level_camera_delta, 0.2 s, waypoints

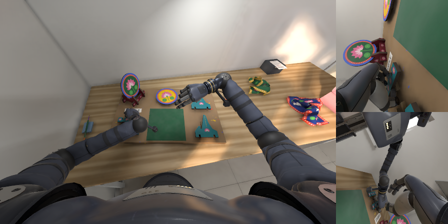R 58 417 336, -73 68 -1, -54 -58 -60, 25, tips 15 26 124, 24 66 126, 6 67 126, -10 40 66, -21 39 60. L -240 594 356, -66 75 4, -3 3 -100, 14, tips 17 -25 106, 17 -66 107, 6 -44 71, -10 -40 63, -21 -39 57. Camera 616, 0 82 58, 100 0 0

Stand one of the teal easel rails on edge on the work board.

R500500500500500500491t500507499i499496499m500495499r500501498l500500498 L500500500500500500486t500493498i501508497m500500497r500500497l501500498
